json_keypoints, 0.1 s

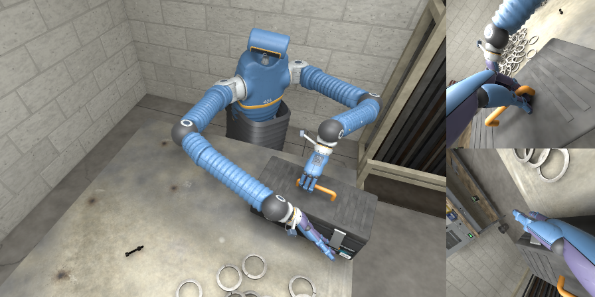R 1014 -269 254, 53 81 23, 26 11 -96, 55, tips 78 101 99, 37 164 107, 6 177 111, -23 167 106. L 775 -228 209, -1 0 -100, -58 81 1, 6, tips 13 -30 144, 23 -51 140, 6 -50 141, -10 -63 137. Camera 1226 -786 1086, -63 28 -72, 41 91 -1
{"right": {"points": [950.2, -366.5, 226.4, 1004.6, -272.9, 290.3, 1023.9, -264.9, 218.5], "thumb": [77.9, 100.5, 98.8], "index": [36.9, 163.9, 106.6], "middle": [6.3, 176.6, 111.5], "ring": [-23.2, 167.2, 105.9]}, "left": {"points": [775.3, -228.5, 328.8, 767.1, -217.5, 208.9, 782.0, -238.3, 208.7], "thumb": [13.4, -30.1, 143.8], "index": [22.6, -51.5, 140.5], "middle": [5.8, -50.0, 140.6], "ring": [-10.3, -63.4, 136.8]}}

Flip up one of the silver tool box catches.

{"right": {"points": [950.6, -370.3, 238.6, 1004.4, -278.9, 306.0, 1028.1, -271.4, 235.2], "thumb": [77.7, 100.7, 98.7], "index": [37.0, 164.0, 106.5], "ring": [-17.3, 154.2, 121.2]}, "left": {"points": [775.6, -226.8, 303.6, 769.9, -218.8, 183.6, 781.5, -235.1, 183.7], "thumb": [15.3, -39.7, 143.8], "index": [21.8, -47.1, 140.1], "middle": [5.8, -50.1, 140.7], "ring": [-10.4, -63.3, 136.8]}}
